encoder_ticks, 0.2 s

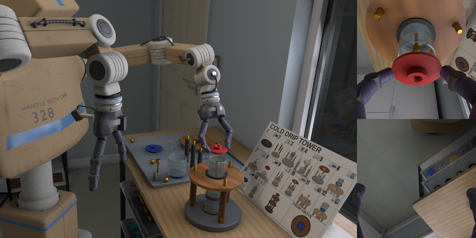R joints 125 22 -102 104 -84 31 80, 366 -185 319, 0 0 -100, 0 100 0, 126, tips 0 -74 146, 0 74 147. L joints 104 25 -100 66 -66 14 0, 563 188 253, 28 -30 -91, 72 69 -1, 57, tips 0 38 146, 0 -36 146. Torso joints 571. Base. Camera 694 -810 687, -24 91 -33, 96 27 5
3475,2302,886,3232,1092,2405,2958,126,0,-74,146,0,74,147,3227,2330,913,2804,1299,2208,2052,57,0,38,146,0,-36,146,571,0,0,2048

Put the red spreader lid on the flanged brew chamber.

3475,2303,887,3233,1092,2405,2958,126,0,-74,146,0,74,147,3207,2321,912,2800,1319,2191,2055,43,0,26,144,0,-19,143,571,0,0,2048
